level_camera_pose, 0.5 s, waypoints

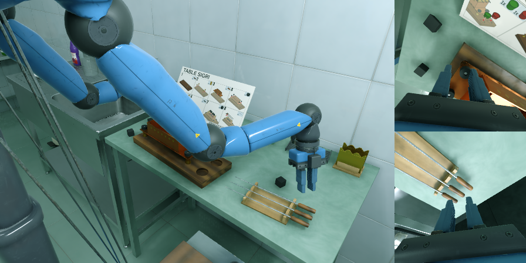R 335 590 655, 8 95 -29, 97 0 26, 25. L -194 598 1157, 0 100 -1, 92 0 -40, 36. Base. Camera 704, 0 51 86, 100 0 0
R584648414508595471597500526025 L451649539500600499592500460036 B500500500

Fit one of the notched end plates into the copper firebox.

B507499506
